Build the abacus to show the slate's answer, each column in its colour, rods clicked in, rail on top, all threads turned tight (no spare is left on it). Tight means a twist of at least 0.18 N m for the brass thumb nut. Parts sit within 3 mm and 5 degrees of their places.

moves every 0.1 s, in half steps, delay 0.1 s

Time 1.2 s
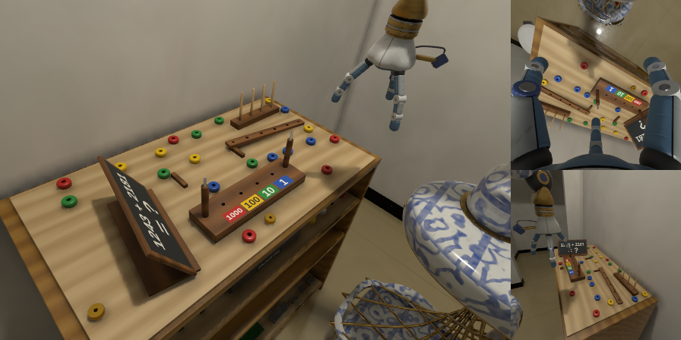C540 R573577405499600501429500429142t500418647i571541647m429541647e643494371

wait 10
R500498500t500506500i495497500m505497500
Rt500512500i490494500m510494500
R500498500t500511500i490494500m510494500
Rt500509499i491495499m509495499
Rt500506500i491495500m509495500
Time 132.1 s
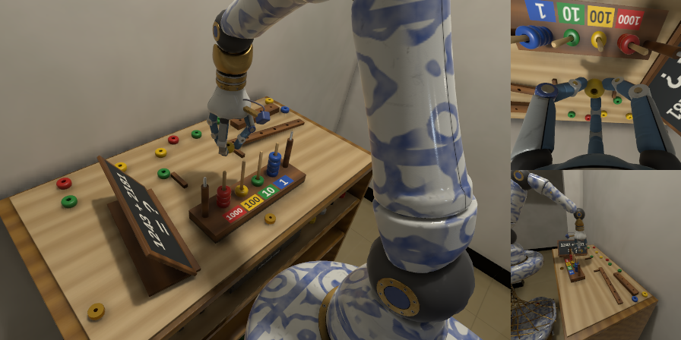C540 R498603392498600501406499466026t500477646i517510646m483510646e535501328

R533492464498496498500
R517500482
hold
hold
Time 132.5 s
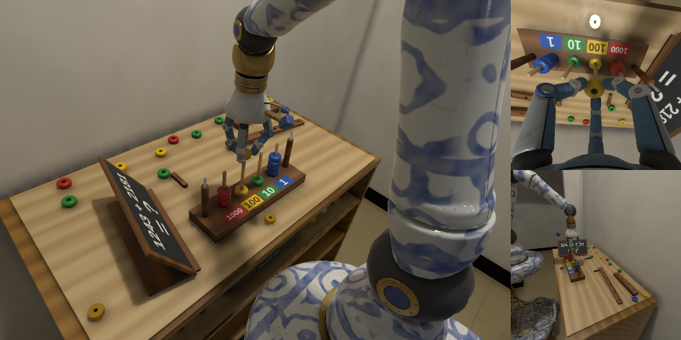C540 R504601385499600501407499463026t500477646i517510646m483510646e539499324

hold
hold
Ri488492494m512492494
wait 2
R500506500
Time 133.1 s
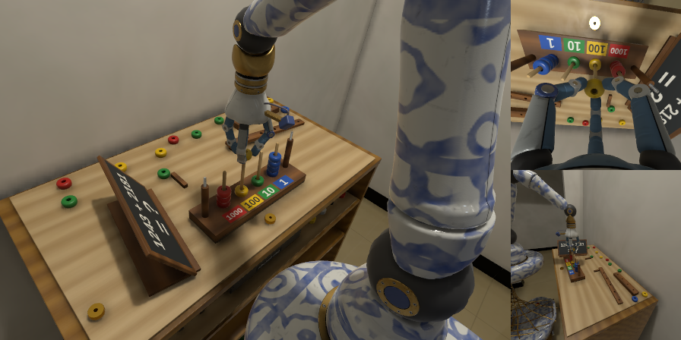C540 R504601385499600500407499463026t500477646i517509646m483510646e538499324

R500512498
R500516498
R500518500
R500526500
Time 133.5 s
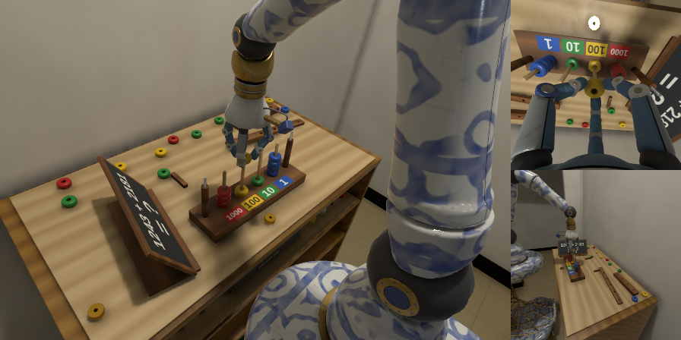C540 R504604385499600500407499463026t500477646i517509646m483510646e538499325

R500536500
R502546500
R502554500
R500558500
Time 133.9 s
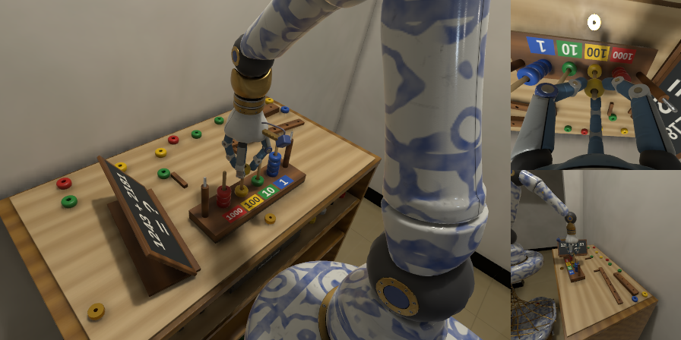C540 R504615385499600500407499463026t500477646i517509646m483510646e534502329

R500558500
R500542500
R500524500
R502510500
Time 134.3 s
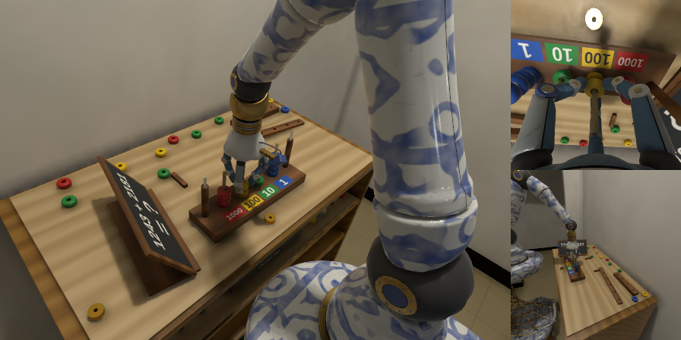C540 R504624385499600500407499463026t500477646i517509646m483510646e530505334

hold
hold
R500498500t500508497i491495496m509493496
R500490500t500503499i497498499m503498499
R500460500t500499500i501500500m500501500
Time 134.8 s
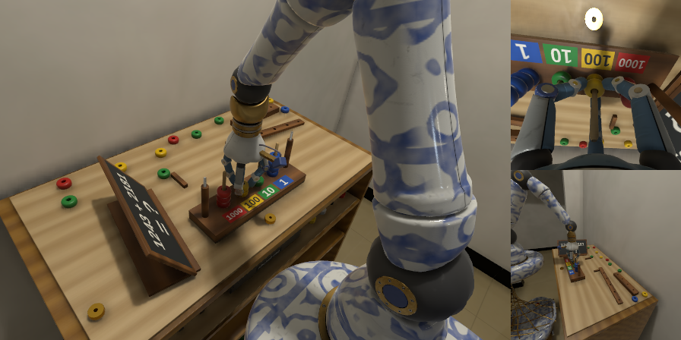C540 R504624385499600500407499463027t500477646i517510647m482510647e530505334

R496430503t500499500i501500500m499501500
R486414509t500498500i501501500m499501500
R472416520t500498500i502501500m498501500
R449438537500502500500t500495499i505503499m494503499
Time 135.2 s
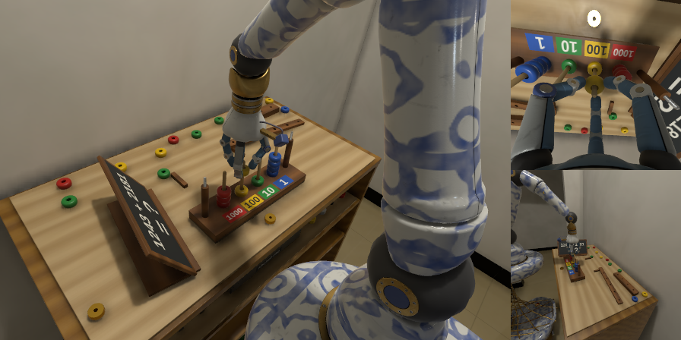C540 R502609386499600501407499463032t500473647i520511647m481511647e534501329

R429468550500504500500t500491500i510506500m490505500e455524528
R409500564500506500500t500493500
R398524571500506500500t500497500m495503500
R397544573500506502500
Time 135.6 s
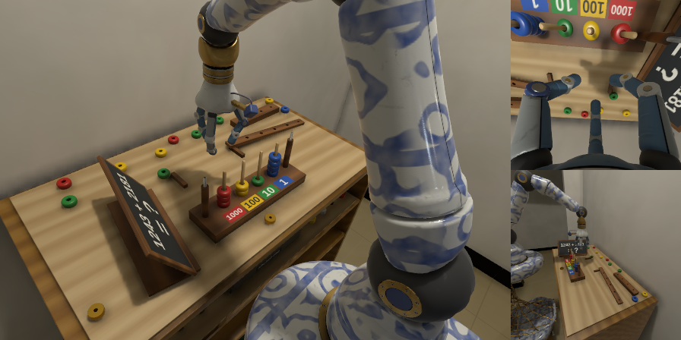C540 R485604398500600500406500467050t500466646i528516647m472516647e526506334

R399556572502506502500
R400564570502506502500
R402570568
R409570564503504504500
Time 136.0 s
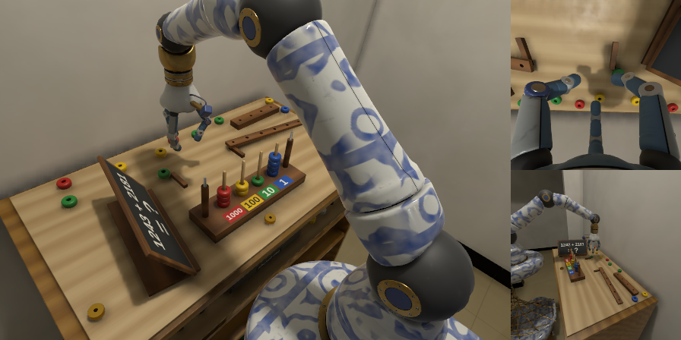C540 R461617415500600500404500471052t500466646i530517647m471516647e506533353

R420564558503506504500
R442548543
R463534528
R484516514500502502500
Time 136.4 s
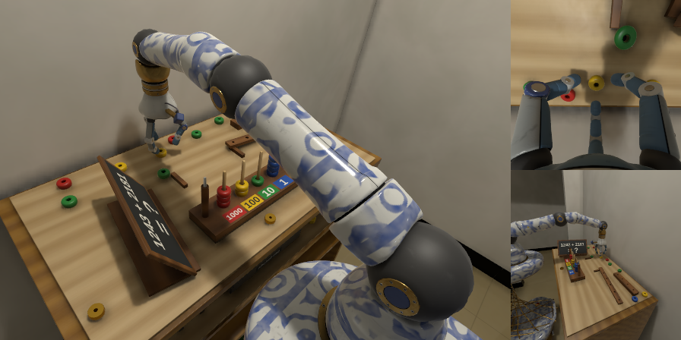C540 R447627425500600501404500473052t500466646i530517647m471516647e500559363

hold
hold
hold
hold
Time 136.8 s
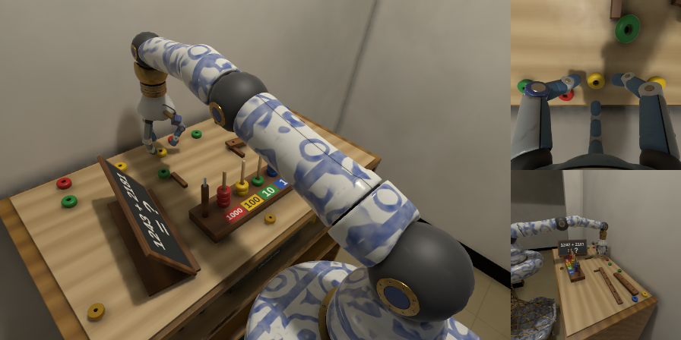C540 R447628425499600501403500474052t500466646i530517647m471516647e500562363

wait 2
R498512500502500502500t500504500i495497499m504498500
R498524500
R500526500t500504500i495497499m504498500
R500526500t500504500i496498500m504498500
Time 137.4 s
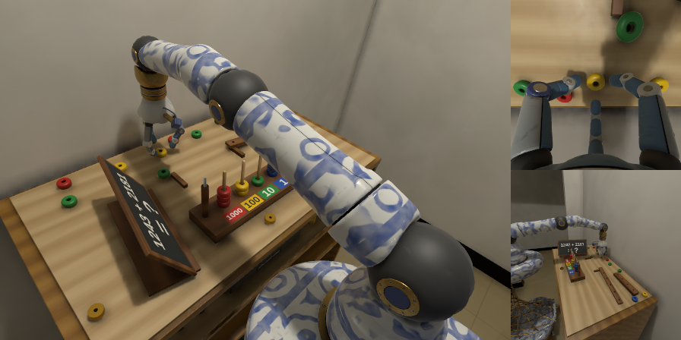C540 R446631426499600502403499474045t500469646i527515646m473515647e500561363

R500518500t500504500i496498500m504498500
R500510500t500504500i496498500m504498500
Rt500504500i496498500m504498500
Rt500504500i496498500m504498500
